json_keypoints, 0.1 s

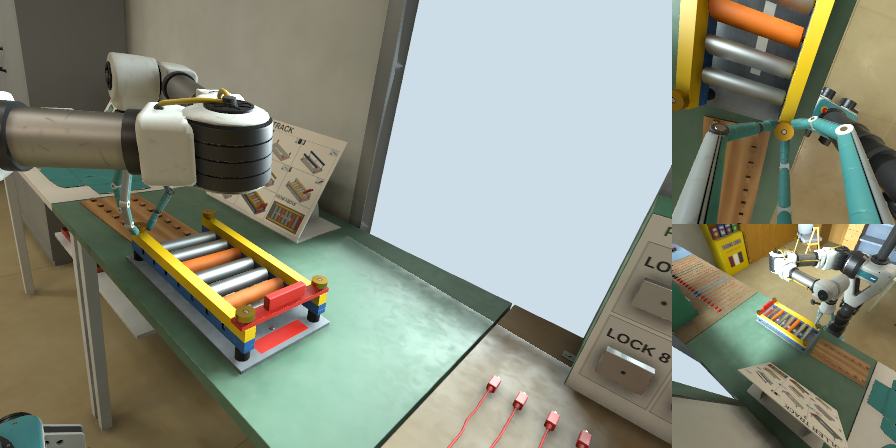R 365 -28 83, 0 0 -100, -100 6 0, 22, tips 0 -17 199, 16 9 199, -15 10 199. Base. Camera 195 -814 453, 62 68 -38, 77 -61 16
{"arm": {"points": [364.8, -28.2, 203.2, 386.0, -29.2, 83.2, 343.8, -26.7, 83.1], "thumb": [0.0, -17.2, 198.6], "index": [15.6, 8.9, 198.6], "middle": [-14.6, 9.6, 198.7]}, "base": [0.0, 0.0, 0.000]}

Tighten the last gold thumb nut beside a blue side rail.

{"arm": {"points": [363.9, -29.0, 203.2, 378.1, -32.8, 83.3, 351.9, -25.1, 83.1], "thumb": [0.0, 5.0, 190.6], "index": [-9.7, -7.0, 187.6], "middle": [8.2, -10.6, 186.7]}}
